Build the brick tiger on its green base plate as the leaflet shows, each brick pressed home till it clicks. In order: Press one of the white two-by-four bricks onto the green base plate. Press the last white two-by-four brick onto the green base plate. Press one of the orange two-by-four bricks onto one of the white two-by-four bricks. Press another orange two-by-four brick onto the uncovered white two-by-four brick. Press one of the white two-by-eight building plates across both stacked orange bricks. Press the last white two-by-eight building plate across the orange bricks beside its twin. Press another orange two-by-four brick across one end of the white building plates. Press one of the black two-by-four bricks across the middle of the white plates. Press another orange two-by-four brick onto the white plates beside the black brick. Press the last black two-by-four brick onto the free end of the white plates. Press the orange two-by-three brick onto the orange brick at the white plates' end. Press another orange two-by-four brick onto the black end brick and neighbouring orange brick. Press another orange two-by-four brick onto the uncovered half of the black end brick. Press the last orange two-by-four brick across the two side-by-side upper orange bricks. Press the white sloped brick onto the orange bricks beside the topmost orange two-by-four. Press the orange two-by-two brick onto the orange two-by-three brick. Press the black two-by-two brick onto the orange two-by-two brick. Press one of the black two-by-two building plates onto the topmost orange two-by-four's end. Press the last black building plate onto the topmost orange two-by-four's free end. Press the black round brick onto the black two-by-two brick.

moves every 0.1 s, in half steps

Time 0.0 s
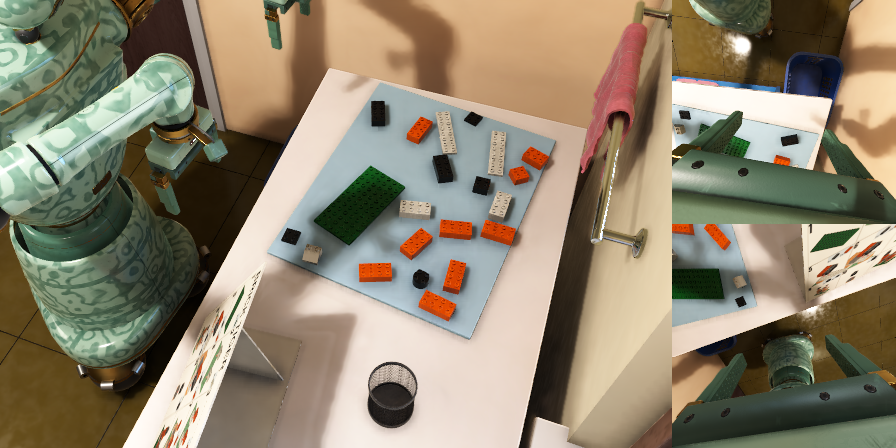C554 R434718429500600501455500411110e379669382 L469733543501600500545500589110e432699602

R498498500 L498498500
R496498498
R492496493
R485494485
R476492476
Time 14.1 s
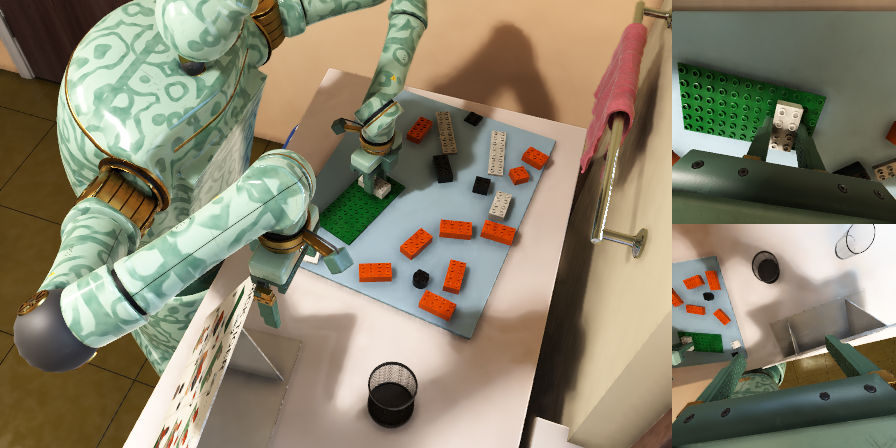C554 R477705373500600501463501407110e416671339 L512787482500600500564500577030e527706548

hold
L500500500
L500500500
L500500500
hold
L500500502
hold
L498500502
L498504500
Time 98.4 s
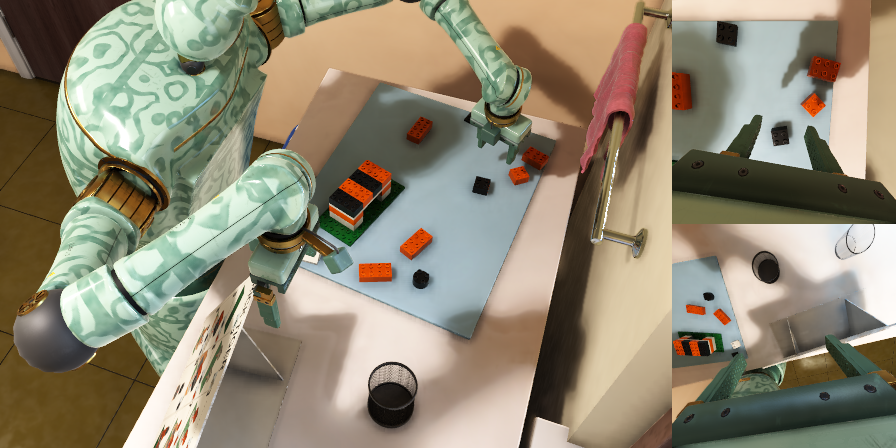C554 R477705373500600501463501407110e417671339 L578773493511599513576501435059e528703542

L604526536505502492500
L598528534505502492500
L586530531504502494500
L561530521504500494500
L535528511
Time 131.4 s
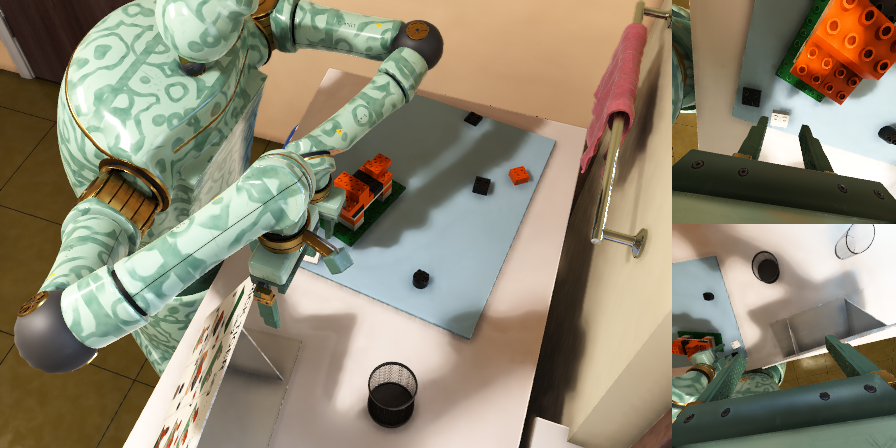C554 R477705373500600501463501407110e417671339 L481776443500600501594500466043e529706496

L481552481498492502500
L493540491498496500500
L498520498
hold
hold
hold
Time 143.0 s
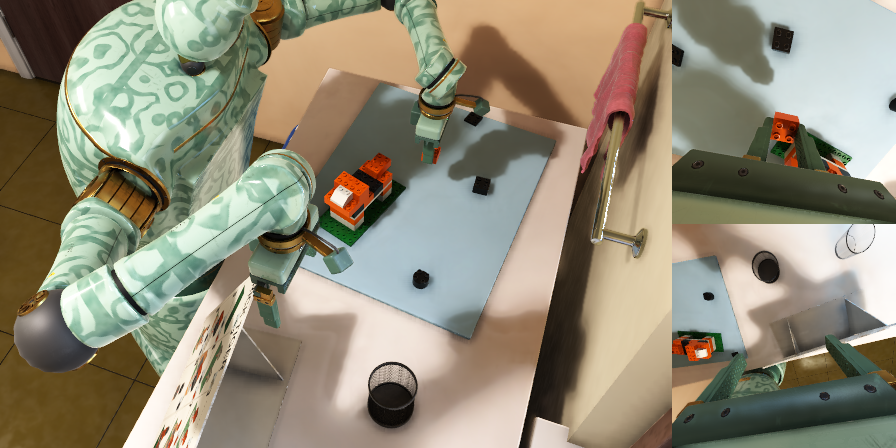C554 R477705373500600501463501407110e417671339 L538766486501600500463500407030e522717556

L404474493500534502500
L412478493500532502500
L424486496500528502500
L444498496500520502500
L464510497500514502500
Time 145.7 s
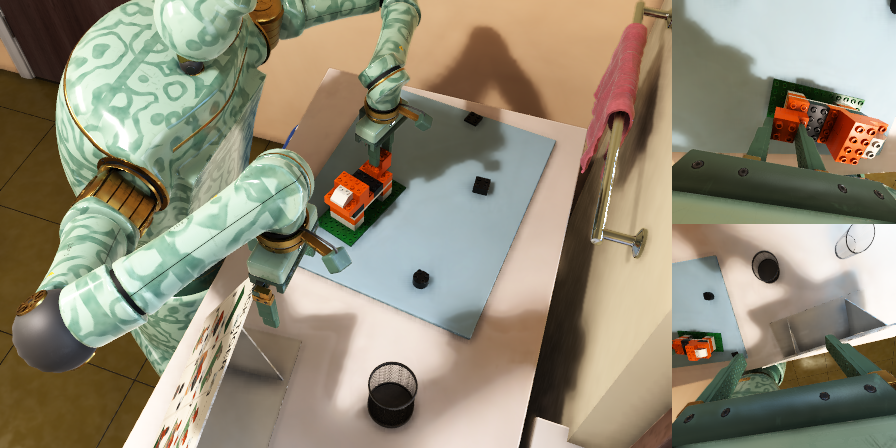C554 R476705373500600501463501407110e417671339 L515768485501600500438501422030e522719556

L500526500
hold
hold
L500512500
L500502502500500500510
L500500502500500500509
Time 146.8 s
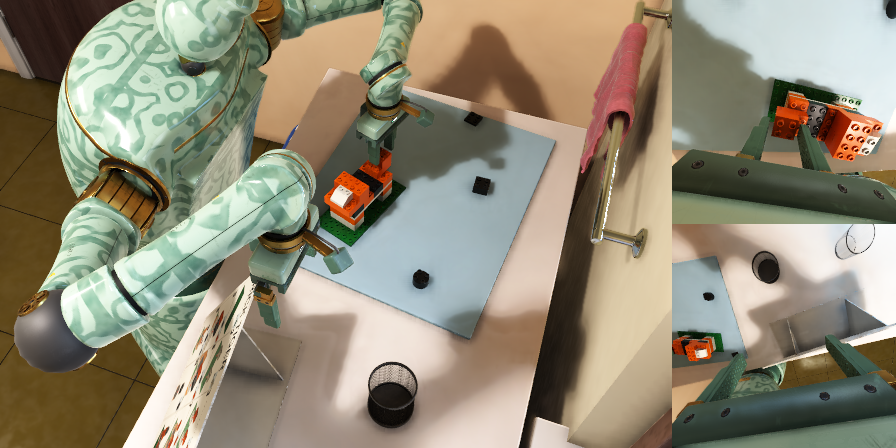C554 R477705373500600501463501407110e417671339 L515764485501600500438501421039e522717556

L546462498500492500500
L580482498500486500504
L598506498500482500500
L603524496500482500500
L603538496500482500500
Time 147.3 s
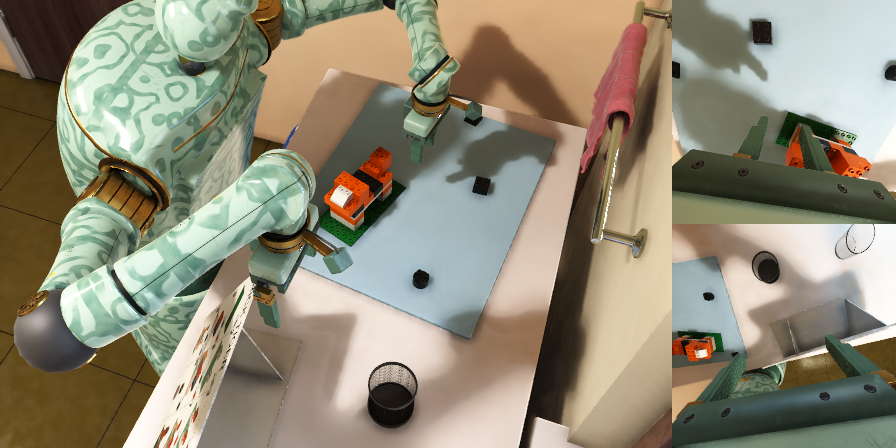C554 R477705373500600501463501407110e417671339 L538764484499600500450500413043e523716555

L601544496500482498500
L598548498500482498500
L594550497498482498500
L587552497498484498500
L573550496500486496500
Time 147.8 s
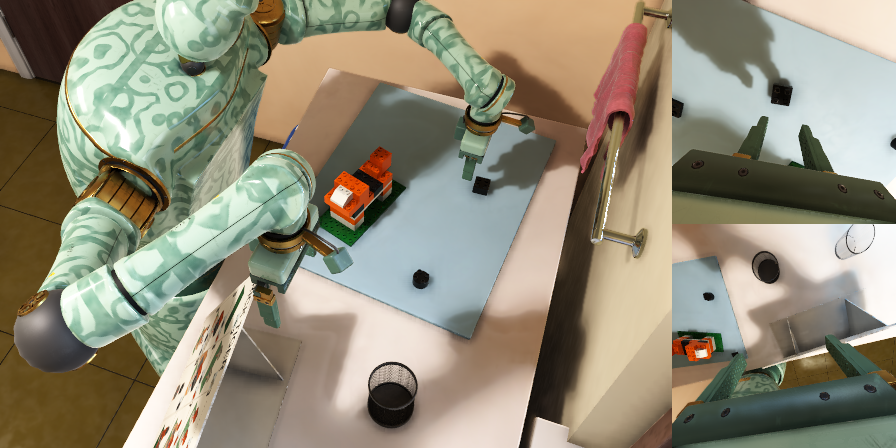C554 R477705373500600501463501407110e417671339 L563777483499600500465499407043e526724546

L550544498500492496500
L526536498500496498500
L510522499
L502508500
hold
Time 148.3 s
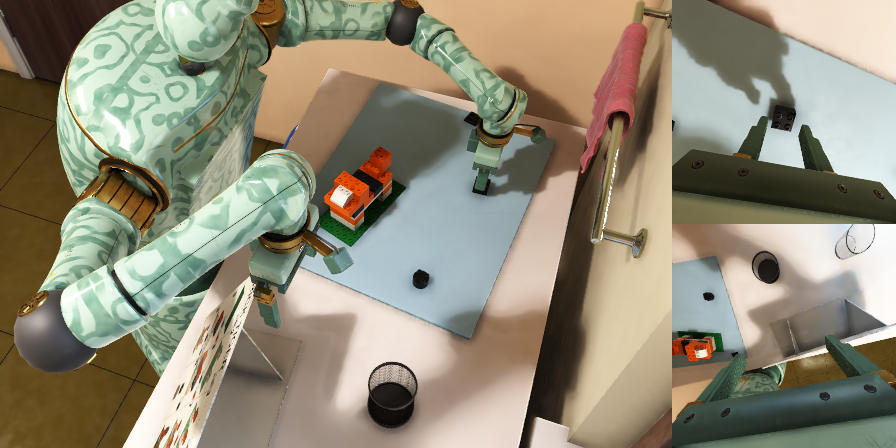C554 R477705373500600501463501407110e417671339 L569783483499600500467500405043e526728541

hold
L500512500
L500522502
L500524502
L500522502
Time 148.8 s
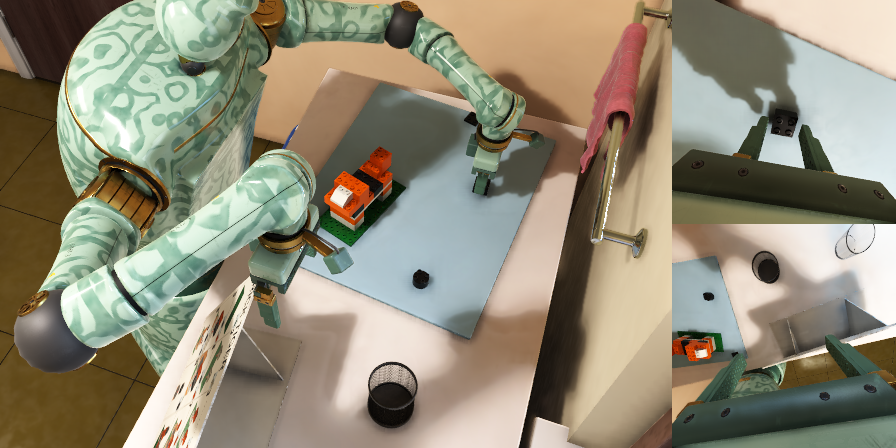C554 R477705373500600501463501407110e417671339 L569787483500600500467500405043e526730541

L500518500
L498512500
L498506500
hold
hold
L500498500500498498460
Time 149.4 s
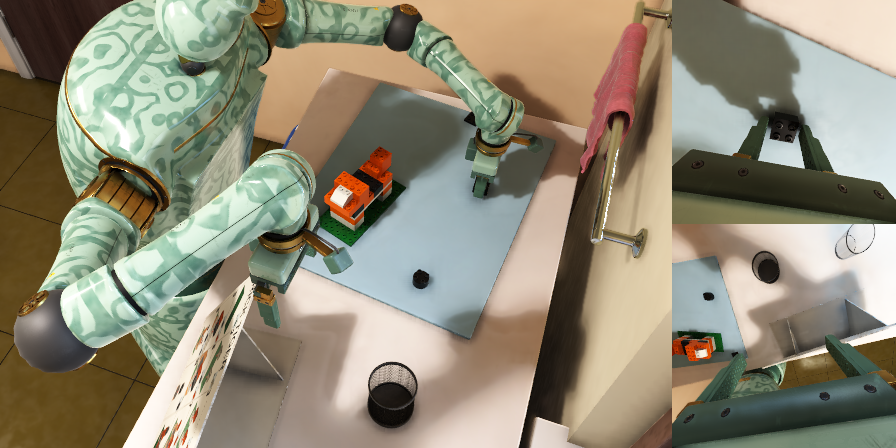C554 R477705373500600501463501407110e417671339 L569790483500600500467500405043e525731541

L500498500500498498460
L498500502500500500460
L498500502500502500490
L496496502500502500490
L484478501500502500490
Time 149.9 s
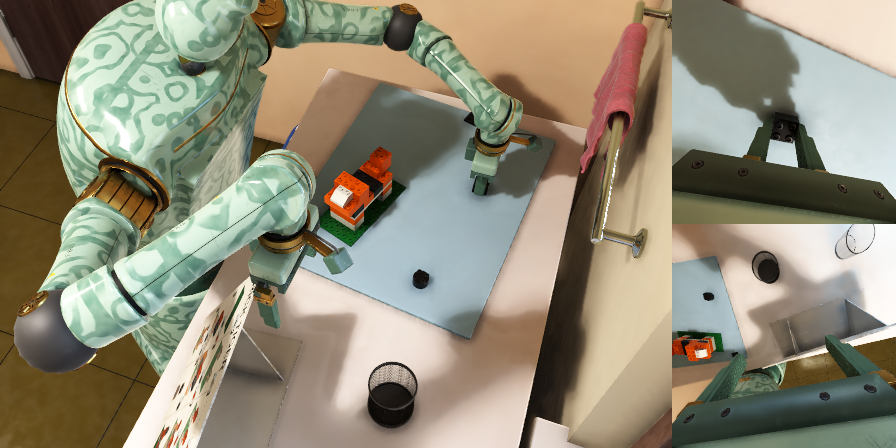C554 R477705373500600501463501407110e417671339 L569790483500600500467500406030e525731541

L468458502500504500500
L444444502500510500500
L426438502500514502500
L413434503500516502500
L409436505502516502500
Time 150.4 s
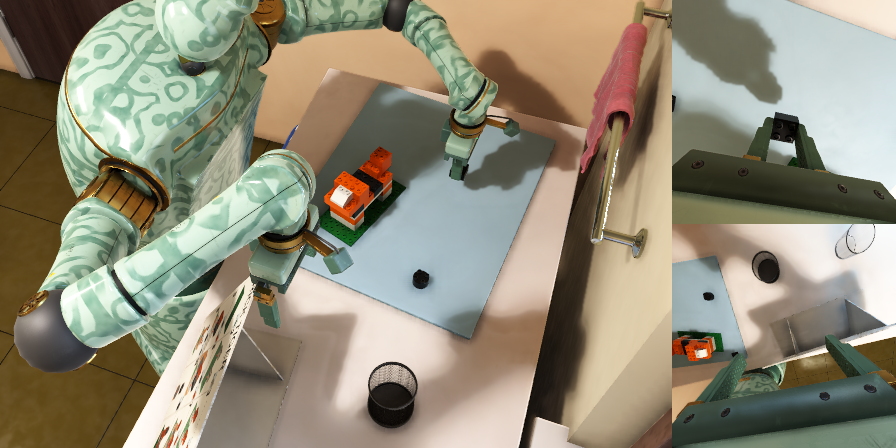C554 R477705373500600501463501407110e417671339 L553775484501600500458500409030e524724550

L405438505502516502500
L406440503500518502500
L404442503500518502500
L403446505502518502500
L408454503502516502500
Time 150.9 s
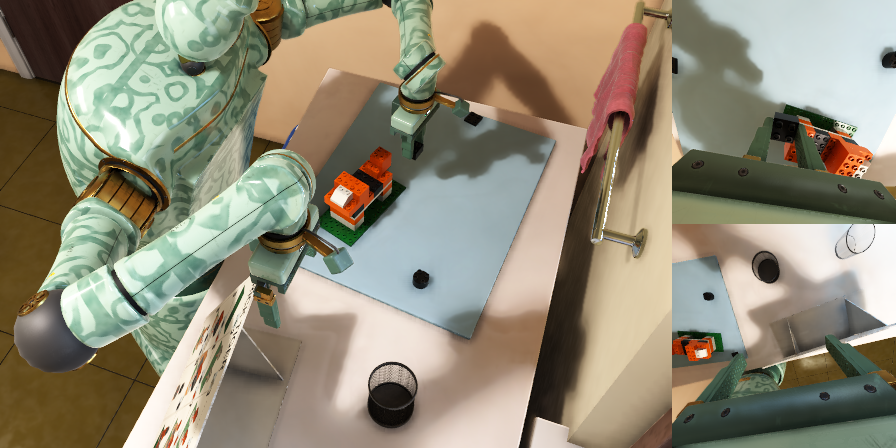C554 R477705373500600501463501407110e417671339 L528760484502600500444501417030e523715556

L418468502502514502500
L440494501502510502500
L466514501500506502500
L486514501
hold
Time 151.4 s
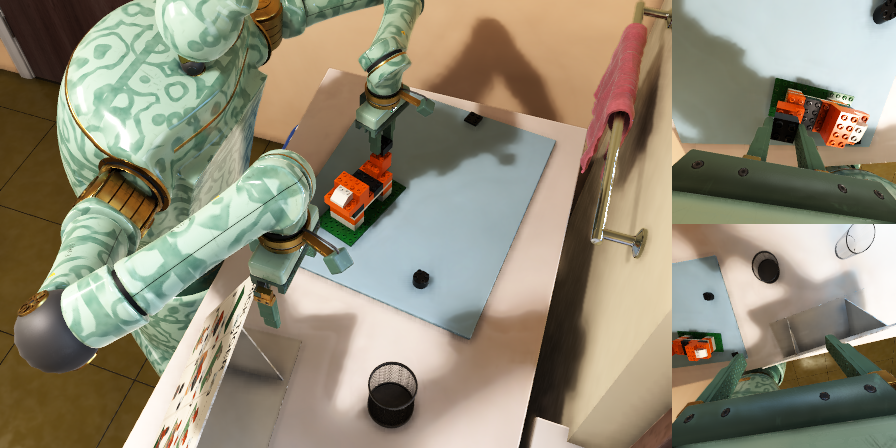C554 R477705373500600501463501407110e417671339 L515759485501600500438501422030e523713556

hold
L498508500
L498516500
L498514500
L500508500
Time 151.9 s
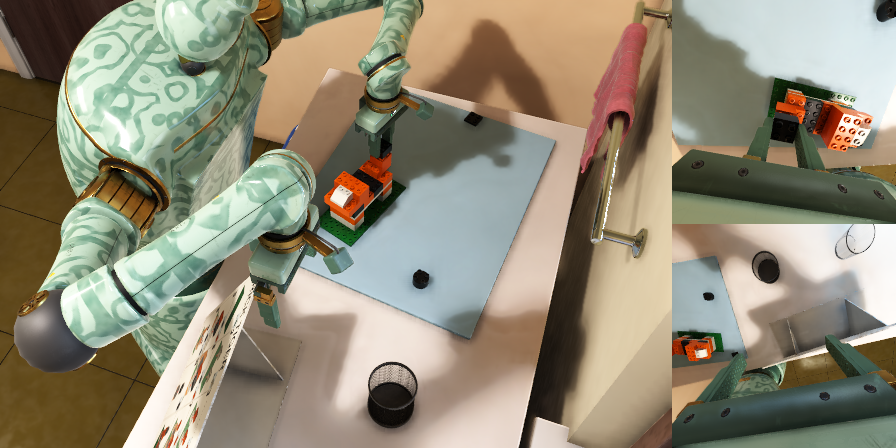C554 R477705373500600501463501407110e417671339 L515761485501600500438501422030e523715556

L498504500
L498502500
L500500498
L502500500
hold
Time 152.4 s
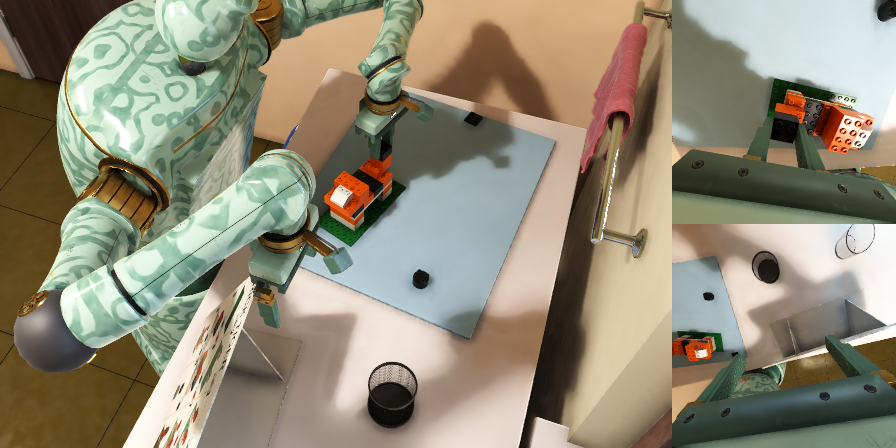C554 R477705373500600501463501407110e417671339 L515762484501600500438501422030e523715555

L500500502
L498500502
hold
L498502500
L498506500
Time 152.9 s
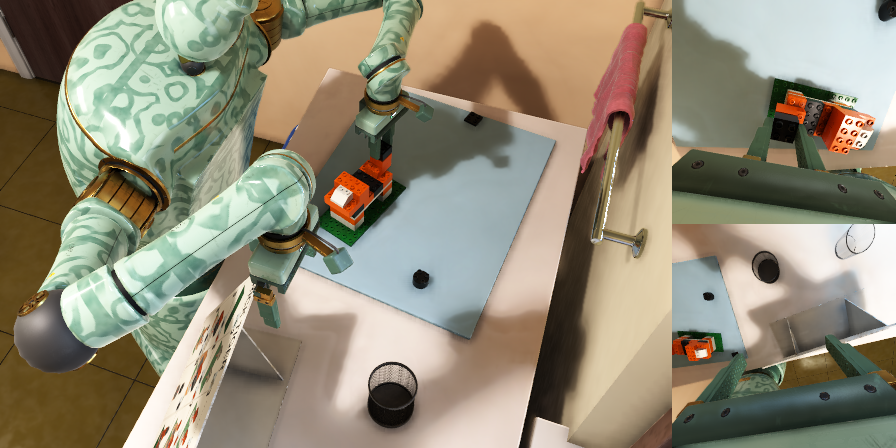C554 R477705373500600501463501407110e417671339 L515762485501600500438501422030e523715556

L498512500
L498518500
L498522500
L498524500
L498526500
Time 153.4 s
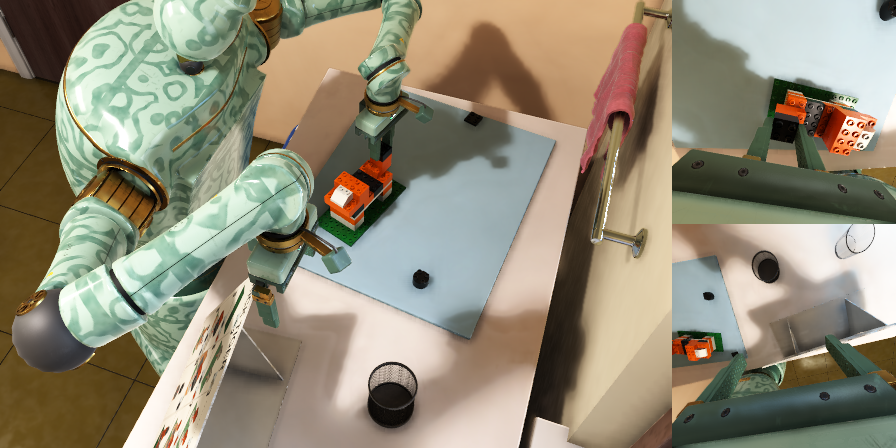C554 R476705373500600501463501407110e417671339 L515763485501600500438501422031e523716556

hold
hold
L500512500
L500502502500500502510
L500498500500500502509
L498498500
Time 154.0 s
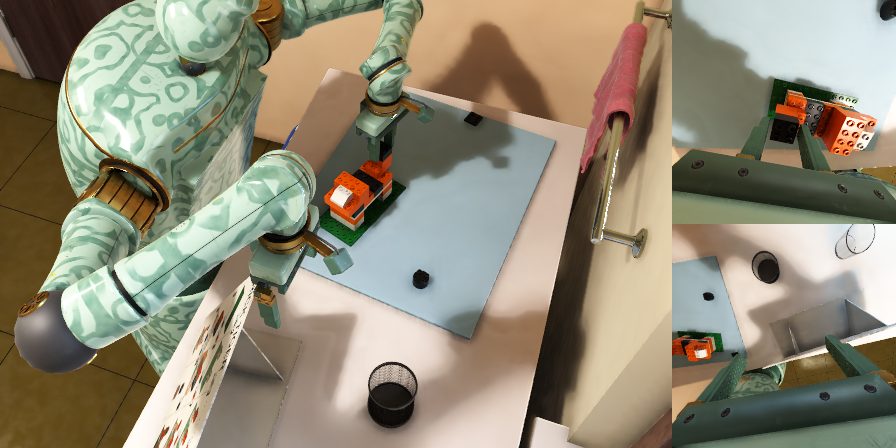C554 R477705373500600501463501407110e417671339 L515763484501600500438500422039e523716556

hold
L500496502
L504476504
L511458511
L536462531502498500500
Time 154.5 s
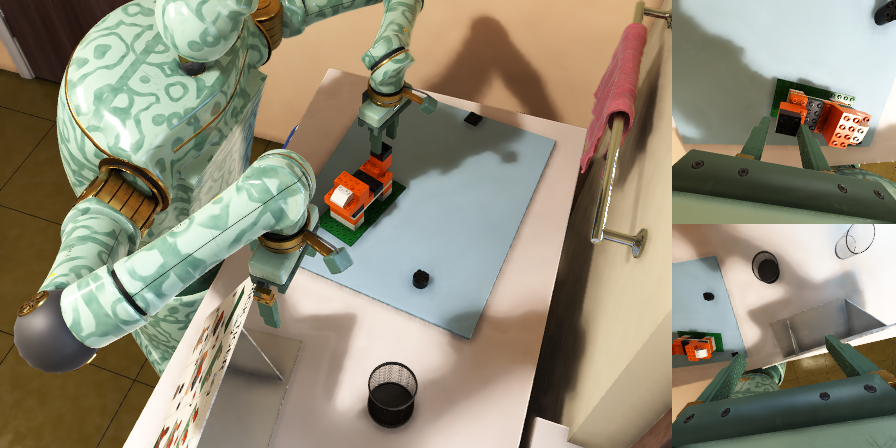C554 R477705373500600501463501407110e417671339 L517757486501600500438501422039e522713557

L560478551504498502504
L573500564504500504500
L575516566502500504500
L575528568502500504500
L575532566504500502500
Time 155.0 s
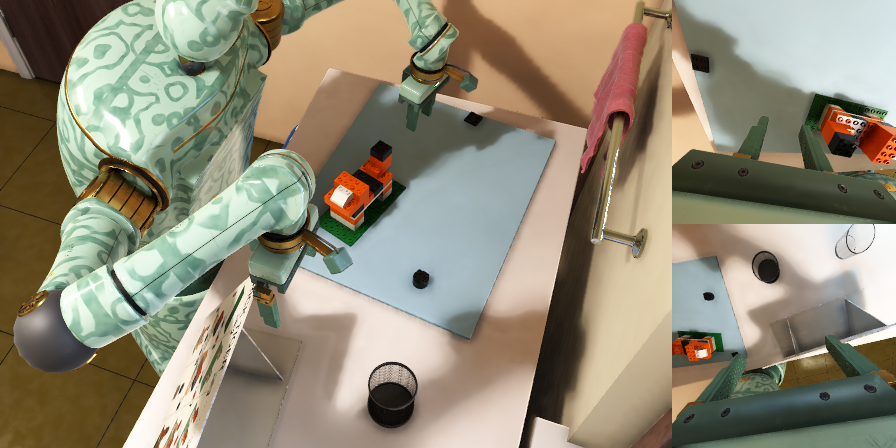C554 R477705373500600501463501407110e417671339 L537760504496600502438499421043e514713569

L575534566504500502500
L573536564504500502500
L573540564504500502500
L573542564504500502500
L571544562
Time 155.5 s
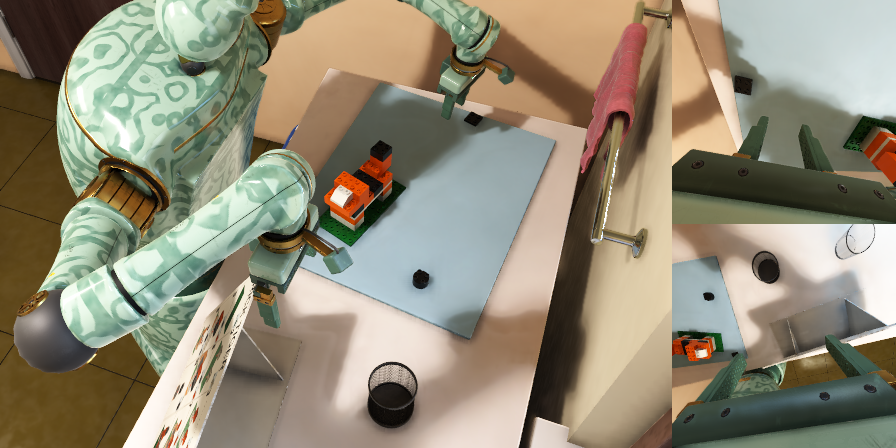C554 R477705373500600501463501407110e417671339 L556770521492600505439499421043e511717571

L570546560504500500500
L564546555504500502500
L555544546
L536540531
L521532518502500498500
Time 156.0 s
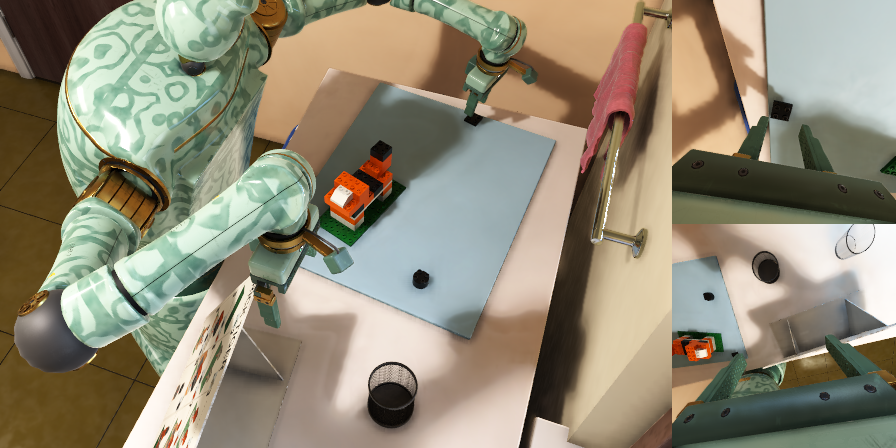C554 R477705373500600501463501407110e417671339 L570781533490599507439499421043e514723568

L510520507
hold
hold
hold
L496512500
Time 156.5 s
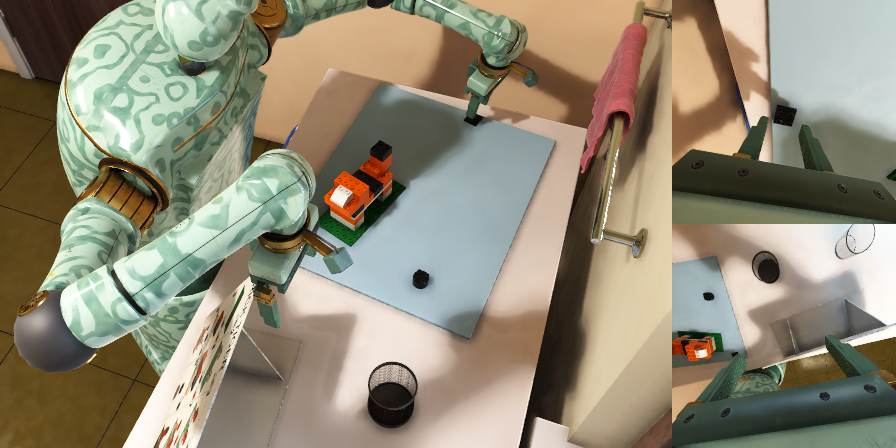C554 R477705373500600501463501407110e417671339 L571783534491599508439500421043e514724567

L494524502
L496532502
L498532502e500506498
L498524500
L500512500
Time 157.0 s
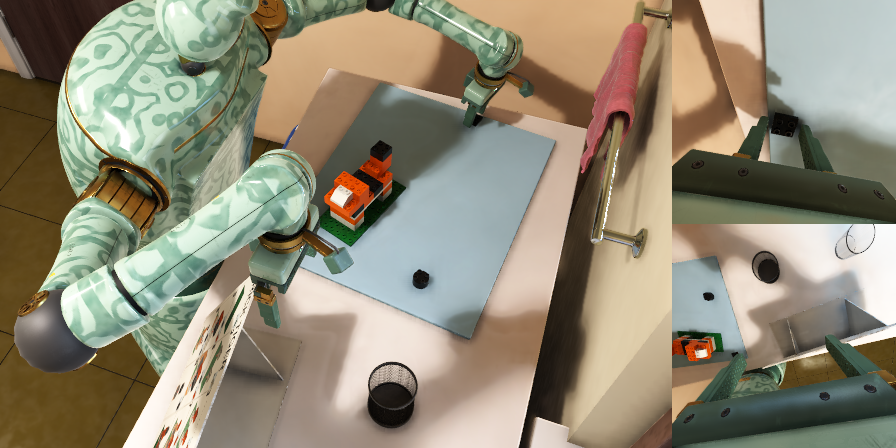C554 R477705373500600501463501407110e417671339 L570791534490599508439500421043e514726566

hold
hold
L500498500500500500460
L500498500500500500460
L500500500500500500469
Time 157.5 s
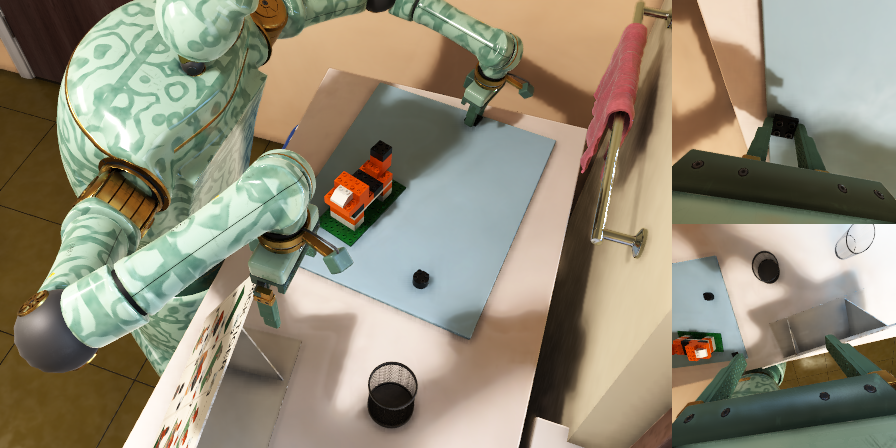C554 R477705373500600501463501407110e417671339 L570791534490599508439500421031e514726566

hold
L498494500
L496472500
L492444493
L478426476
L463418457
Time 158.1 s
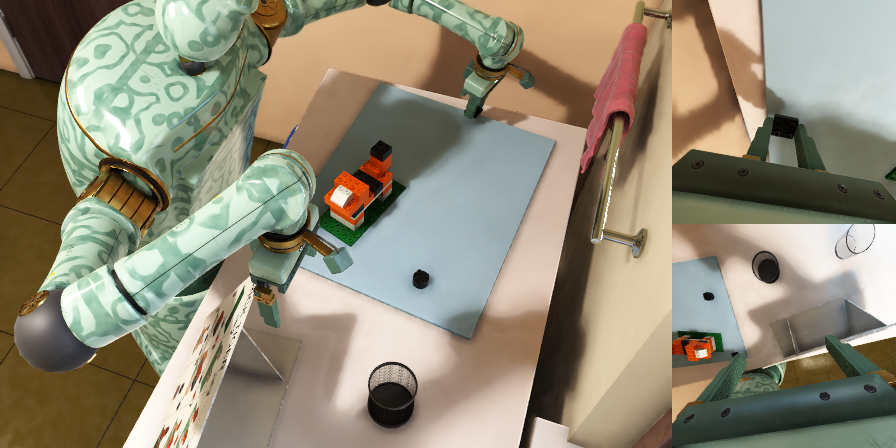C554 R477705373500600501463501407110e417671339 L568781532491599508439500421031e513722568

L448424442
L437436433
L429448428
L426454424
L422458424
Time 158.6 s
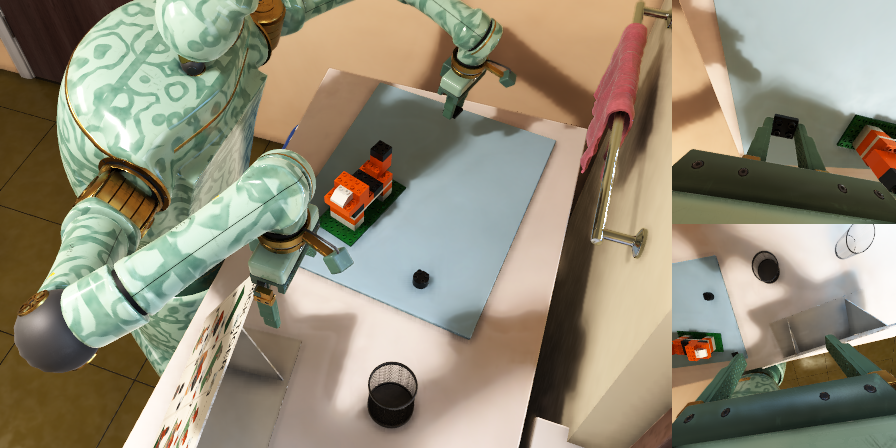C554 R477705373500600501463501407110e417671339 L550763512492599508439501421031e515715567

L417464425
L415468427500502502500
L413470429
L411472431
L409476433
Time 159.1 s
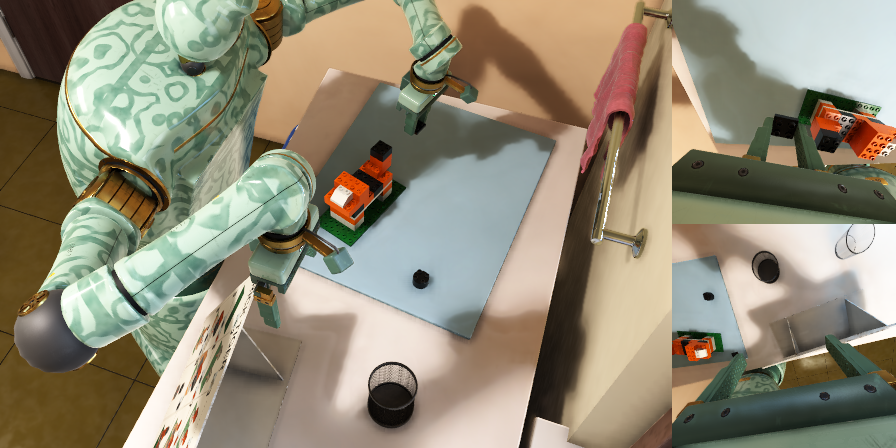C554 R477705373500600501463501407110e417671339 L530756494492599508438501422031e520711560

L407480433
L405484434500500500500
L403490436
L402496440
L410510447
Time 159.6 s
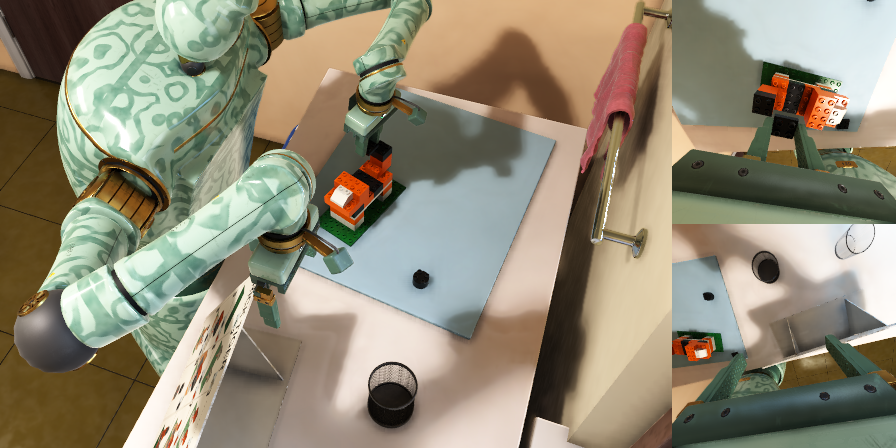C554 R477705373500600501463501407110e417671339 L502753476493599508438502422031e530706537

L423526456
L450536472
L475536488
L490524497
hold
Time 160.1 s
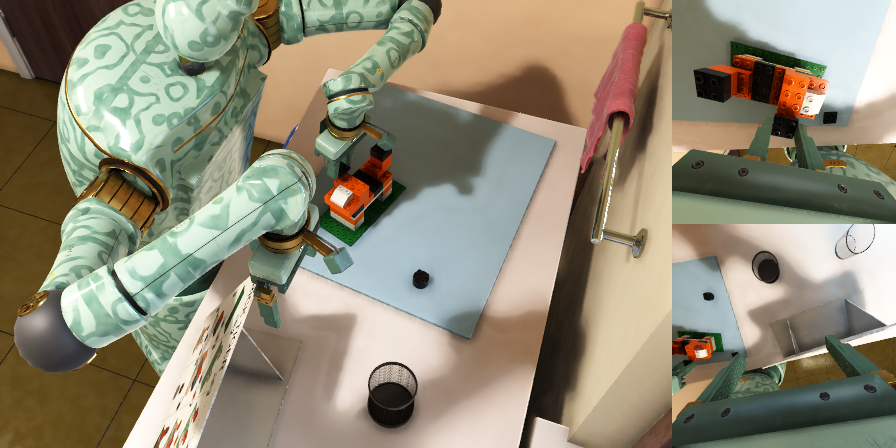C554 R477705373500600501463501407110e417671339 L493761471492599508438501422031e531711530

L498500500500502500500
hold
hold
L500504498
L498510498
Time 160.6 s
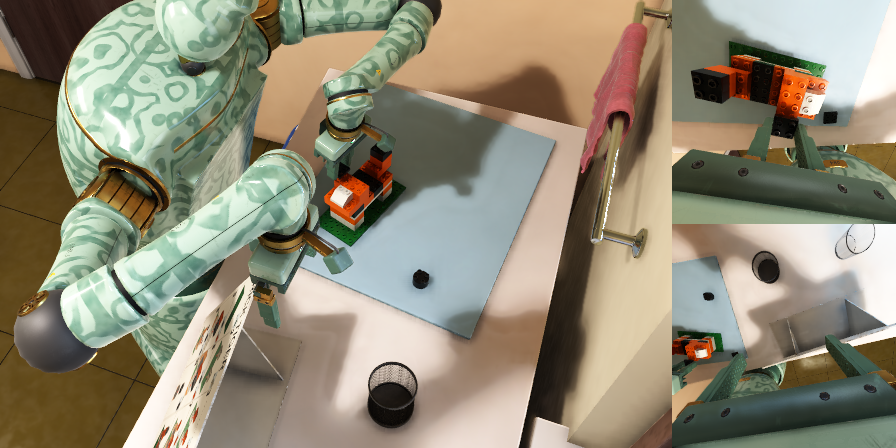C554 R477705373500600501463501407110e417671339 L493761471492599508437501422031e531712530

L498512500
L498508500
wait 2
L500500500
hold
L500500502
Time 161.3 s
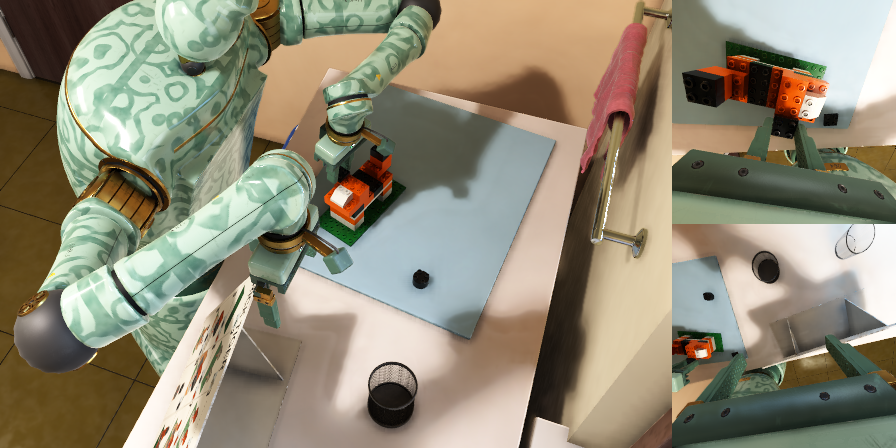C554 R477705373500600501463501407110e417671339 L493763470492599508437501422031e531713530

L500500502
L498500502
hold
L498504500500500502500
L498508500
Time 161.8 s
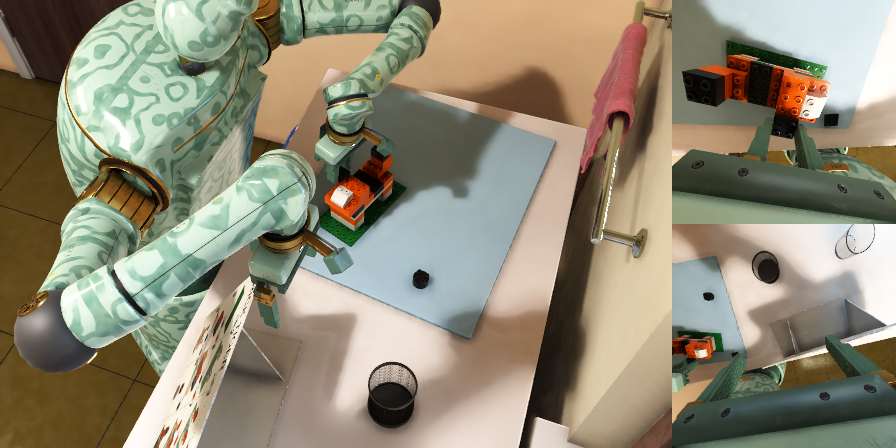C554 R477705373500600501463501407110e417671339 L493764471491599508437501422031e531713530

L498512500
L498518500
L498520500
L498526500
hold
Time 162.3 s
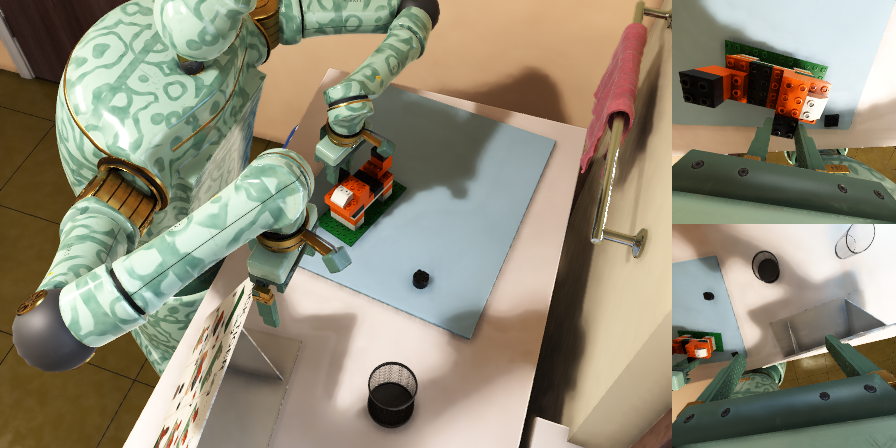C554 R476705373500600501463501407110e417671339 L493764471491599508437501422031e531714530

hold
L498512500
L500502500500500500510
L500498500500500500509
hold
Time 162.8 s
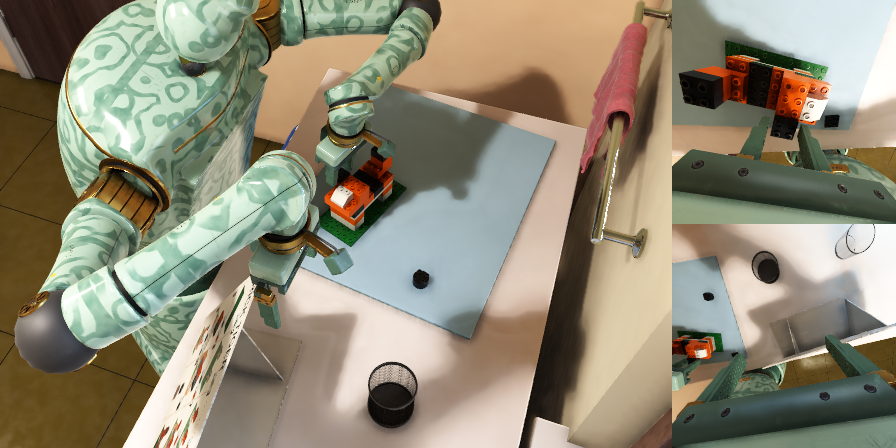C554 R477705373500600501463501407110e417671339 L494764470491599508437501422040e531714530

hold
L498496500
L498484500
L500470500
L500460500
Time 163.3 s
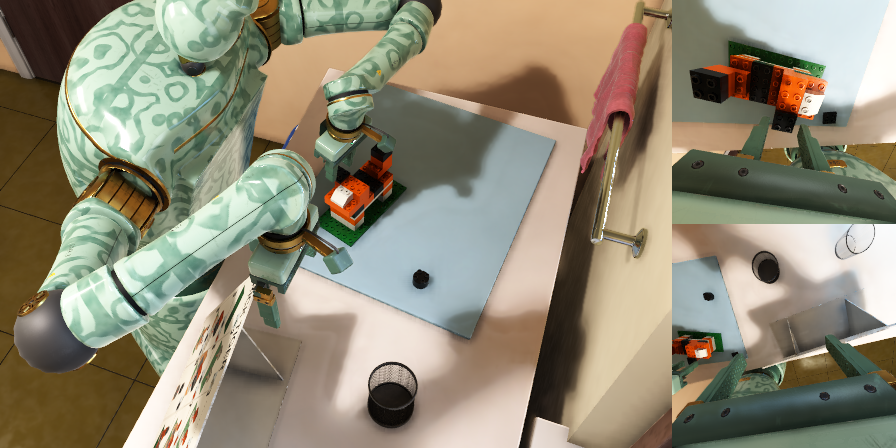C554 R477705373500600501463501407110e417671339 L493760470491599508437501422040e531711530

L500460502
L498474502
hold
L500498500
L500500500
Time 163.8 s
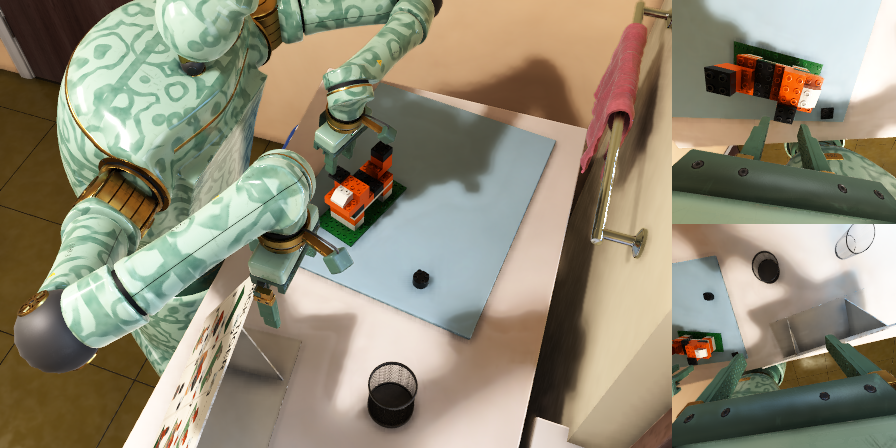C554 R477705373500600501463501407110e417671339 L493755471491599508437501422040e531706530

B499500500
B491500500
B477500500
B467500500
B467500499
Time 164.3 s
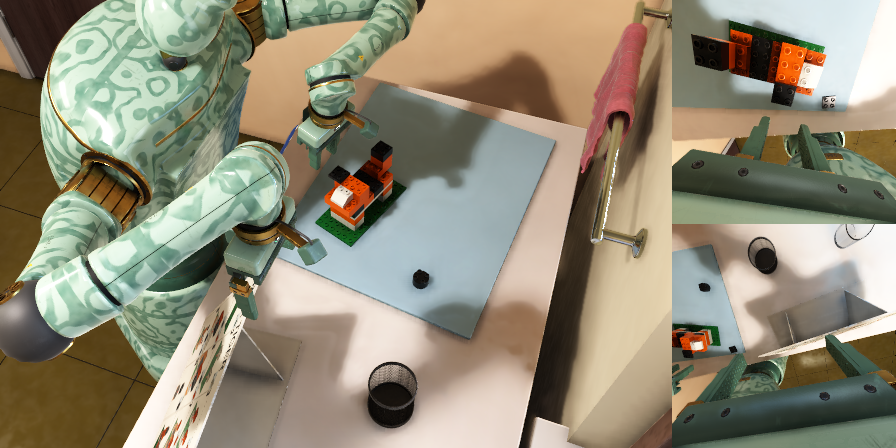C554 R465705378500600501463501407110e405671344 L482755475492599508437501422040e520706534

B478500499
hold
hold
hold
hold
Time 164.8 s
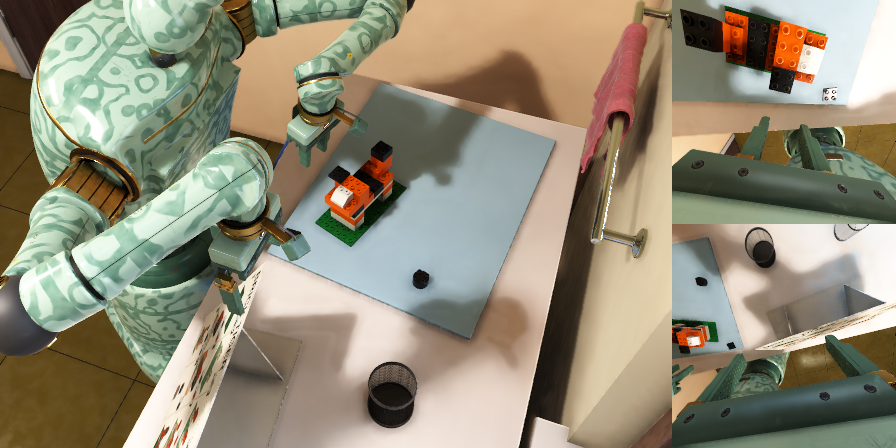C554 R464705378500600501463501407110e404671344 L481755476491599508437501422040e519706535

hold
hold
hold
hold
hold
L497508484498496498500
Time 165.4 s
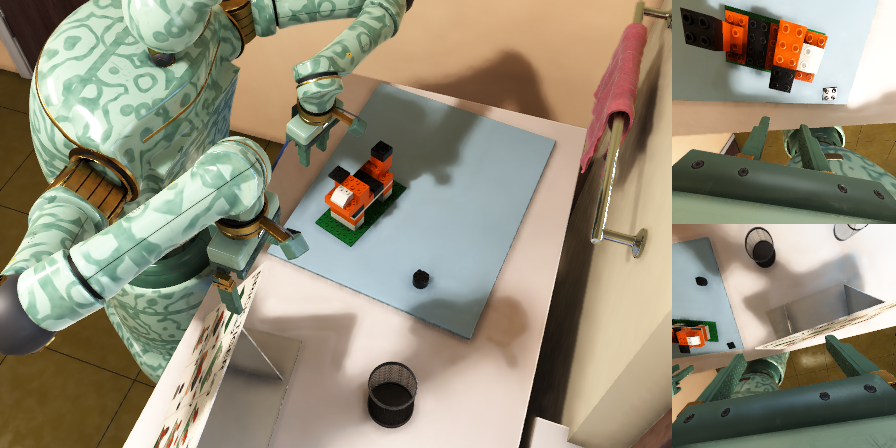C554 R464705378500600501463501407110e404671344 L481755476491599508437501422040e519706535

L495518465496490494504
L490528449493486491500
L487538441491484489500
L480546442491480489500
L476548448491480487500
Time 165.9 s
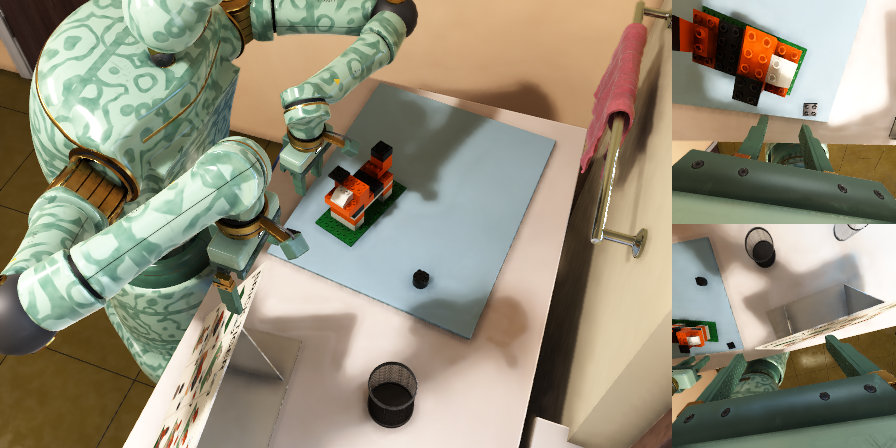C554 R464705378500600501463501407110e404671344 L478764463498600502448501414044e519711521

L469550454491480487500
L467552459491480487500
L466552469493482487500
L467550479495484490500e484536449
L475544488496490494500
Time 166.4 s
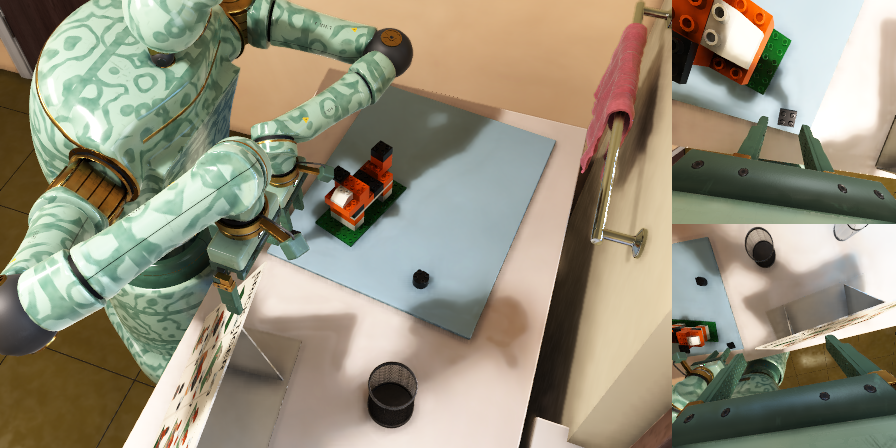C554 R464705378500600501463501407110e404671344 L470778453510599497464501407044e516719505

L484534495496496496500
L494518498498498498500
hold
hold
hold
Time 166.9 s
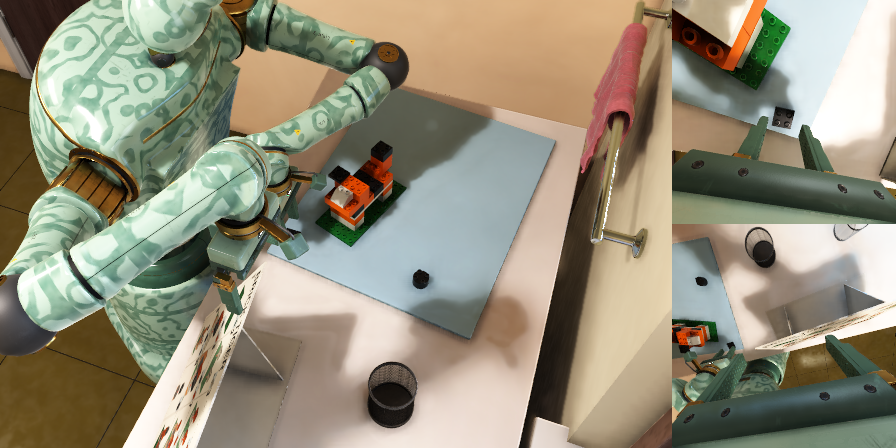C554 R464705378500600501463501407110e404671344 L468783452512599496466500406044e515723502

L500512502
L502526502
L502534502500498500500
L500534500
L498524500
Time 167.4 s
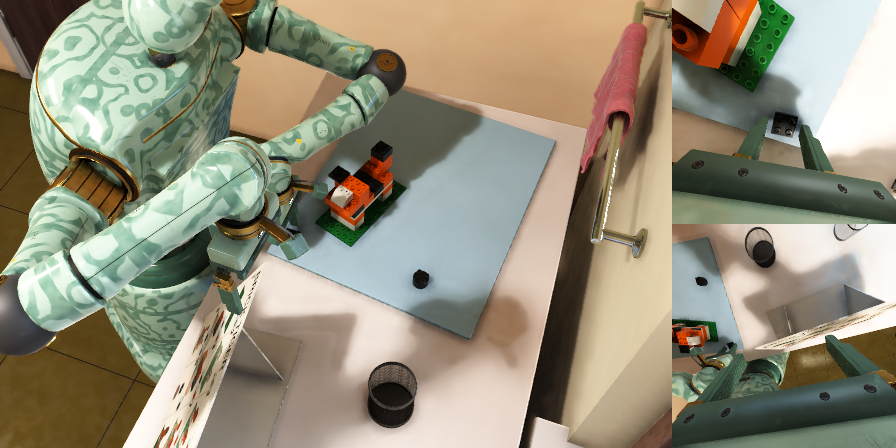C554 R464705378500600501463501407110e404671344 L468791452511599496467500406044e514728504

L498512500
hold
hold
L500500500500500500460
L500500500500500500460
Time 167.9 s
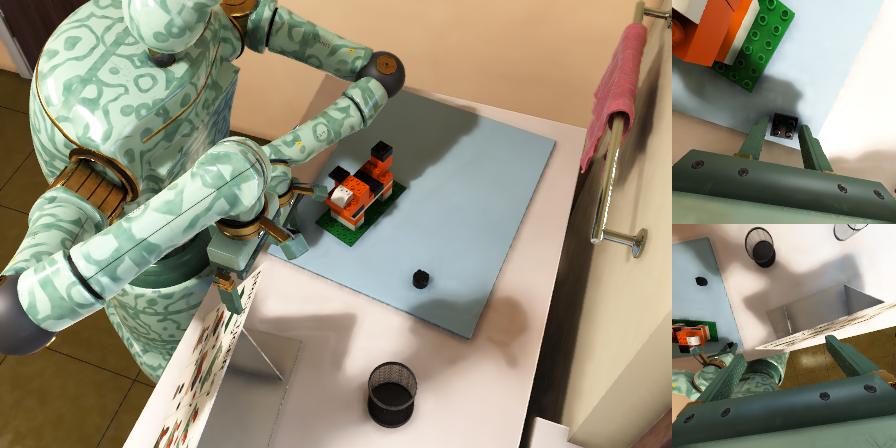C554 R464705378500600501463501407110e404671344 L468792452511599496467500406031e514730504

L500500502500500500460
L500498502500500500490
L500494500500500500490
L500476500500500500490
L500452500
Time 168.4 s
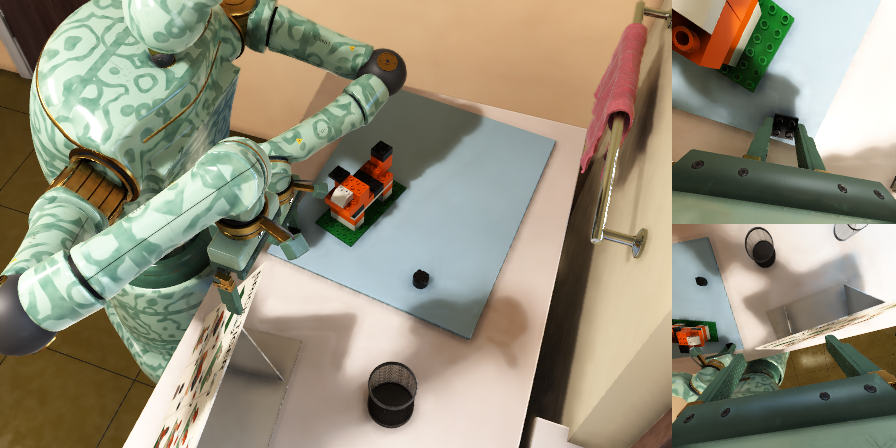C554 R464705378500600501463501407110e404671344 L468788452511599496467500406031e514728504

L504426502500502500500e512442497
L512410505500504500500e514428505
L530408506500508500500e514426523
L545414510502512500500e515436543
L563428515502516500500e513456563
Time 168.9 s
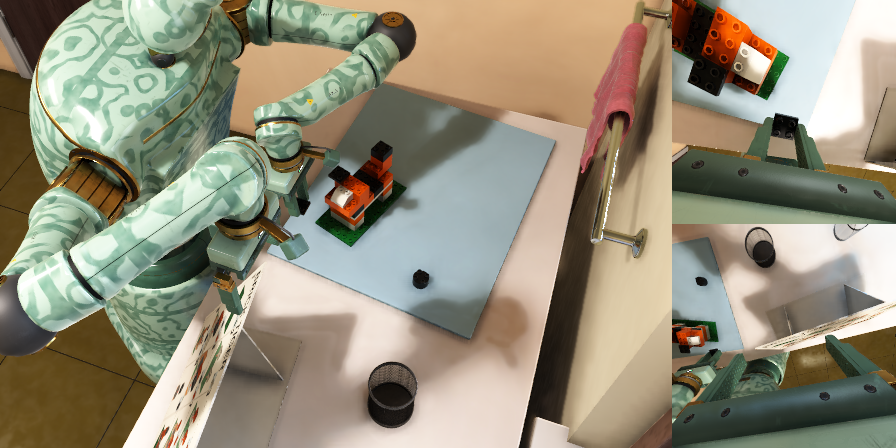C554 R464705378500600501463501407110e404671344 L476765454511599495460500408031e518710508

L579442518500520498500e512478577
L591460521500524498500
L595476521500526498500
L589490521500522498500
L577502518500520498500
